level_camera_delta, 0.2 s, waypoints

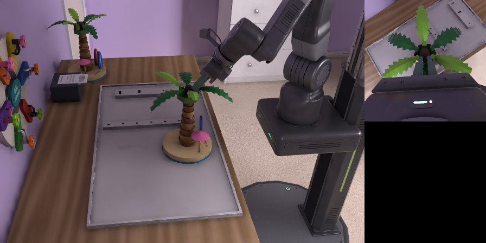R 56 581 1028, -53 82 22, 38 0 92, 11. Base. Camera 838, 1 57 82, 100 -2 0

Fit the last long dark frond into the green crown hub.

R500504500499500500505 B499500500
